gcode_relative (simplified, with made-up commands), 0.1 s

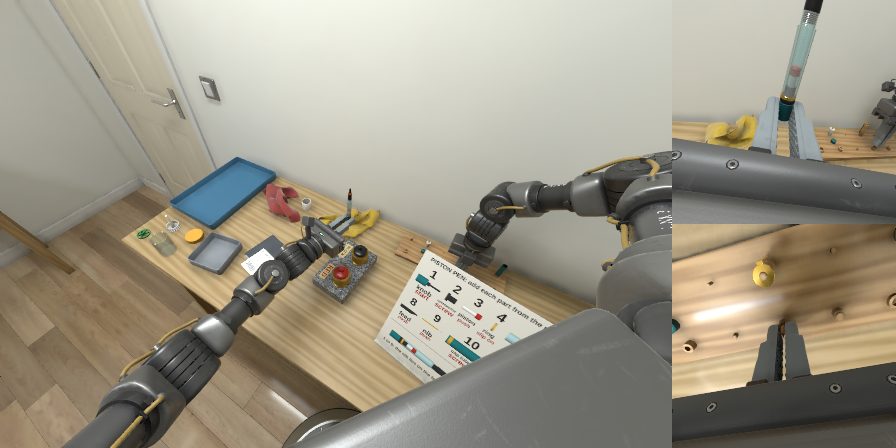R 409 -550 44, 0 0 -100, -78 -62 0, 5. L 598 -237 194, 43 -90 0, -90 -43 0, 12. Base. Head -20 48. Camera 124 -27 750, 63 -23 -74, -34 -94 0

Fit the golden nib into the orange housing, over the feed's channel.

T1 G91 G1 X0.2 Y0.0 Z13.0 A0.0 B0.0 C0.0 S0.0
T2 G91 G1 X0.0 Y0.0 Z0.0 A0.0 B0.0 C0.0 S0.3
